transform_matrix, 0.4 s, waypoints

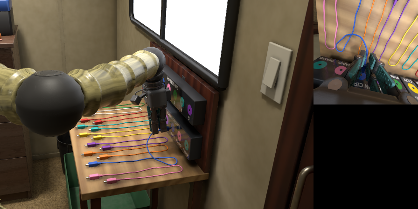R 647 -506 842, 13 -5 -99, 37 93 0, 12. Camera -18 -1250 1366, 60 69 -41, 76 -65 4
matrix: -0.918 0.374 0.134 0.647 0.370 0.928 -0.054 -0.506 -0.144 -0.001 -0.990 0.842; gripper: 0.012

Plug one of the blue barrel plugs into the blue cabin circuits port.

matrix: -0.918 0.373 0.133 0.657 0.369 0.928 -0.055 -0.511 -0.144 -0.001 -0.990 0.841; gripper: 0.000
